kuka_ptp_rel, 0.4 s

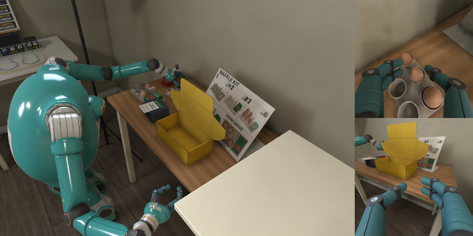R joints -2 30 65 94 111 -93 18, 306 -532 111, 81 57 -12, 58 -81 9, 28, tips 0 -23 145, 12 22 147, -12 22 147. L joints 61 35 -29 81 -146 60 -82, 717 159 91, 75 -21 -62, -42 -88 -21, 45, tips 0 31 146, 12 -30 147, -12 -30 147. Torso joints 470. Base. Camera 67 -1057 916, 35 70 -62, 89 -45 0

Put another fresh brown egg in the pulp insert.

R: PTP_REL {A1 0.01, A2 0.01, A3 0.06, A4 0.06, A5 0.06, A6 0.00, A7 0.04}
R: GRIP(28.2)
L: PTP_REL {A1 -0.85, A2 -1.92, A3 0.18, A4 -2.91, A5 -1.40, A6 -2.55, A7 -1.28}
L: GRIP(47.5)
L: SET_thumb({thumb_x 0.0, thumb_y 2.0, thumb_z 0.1})
L: SET_index({index_x 0.0, index_y -1.8, index_z 0.1})
